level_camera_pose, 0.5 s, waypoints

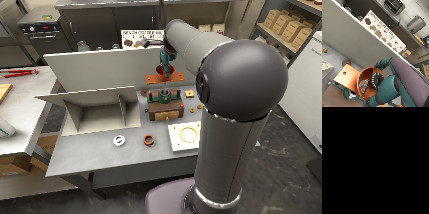R 20 426 593, 0 100 -1, -14 1 99, 88, tips 14 -4 125, 24 99 126, 6 98 125, -10 43 56, -22 42 51. Base. Head -9 50. Camera 1483, 0 77 64, 100 0 0
R505607398500600499486501599088t500500500i500500500m500500500r500500500l500500500 B500500500 E500500

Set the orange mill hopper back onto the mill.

R505620398500600499486501599073t500529501i499488503m499484499
